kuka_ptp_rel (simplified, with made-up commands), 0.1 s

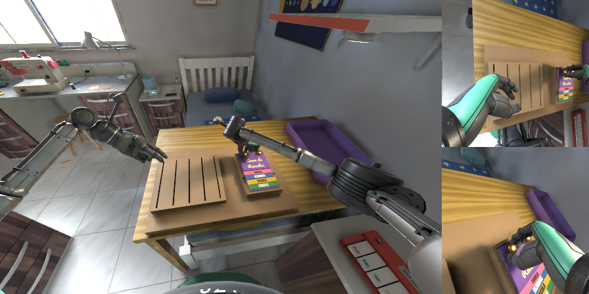R joints 62 23 -70 82 25 -100 99, 561 -124 85, 0 0 -100, 66 -75 0, 18, tips 15 28 124, 24 61 126, 6 61 125, -10 43 56, -22 42 51. L joints 31 50 -20 99 88 -87 67, 451 194 188, -38 -81 -45, -67 -9 73, 21, tips 11 -37 124, 21 -80 125, 4 -67 125, -10 -40 66, -22 -39 59. Torso joints 335. Base. Head -2 41. Camera 103 -2 557, 73 -2 -69, -3 -100 0

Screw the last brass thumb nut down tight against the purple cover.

R: PTP_REL {A1 0.00, A2 0.25, A3 -0.10, A4 0.33, A5 0.02, A6 0.45, A7 -0.63}
R: SET_thumb({thumb_x -0.5, thumb_y -3.0, thumb_z 0.5})
R: SET_index({index_x 0.4, index_y 2.1, index_z 0.5})
R: SET_middle({middle_x 0.4, middle_y 1.5, middle_z 0.5})
L: PTP_REL {A1 -0.01, A2 0.01, A3 0.02, A4 -0.05, A5 0.02, A6 0.00, A7 -0.05}
